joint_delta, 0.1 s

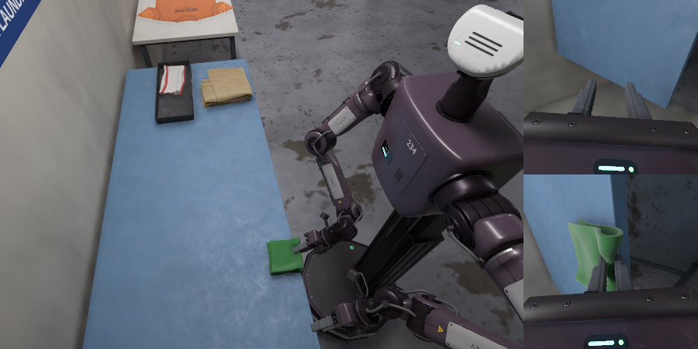R joints 35 10 -128 81 65 -72 -25, 342 12 19, 74 0 -67, -67 0 -75, 11. L joints -17 103 -49 141 30 -42 171, 362 314 226, 71 3 -71, -71 -4 -71, 40. Torso joints 882. Base. Camera 540 447 1105, -8 -60 -80, -99 13 0

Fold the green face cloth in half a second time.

R506488476490531495495495 B500500500
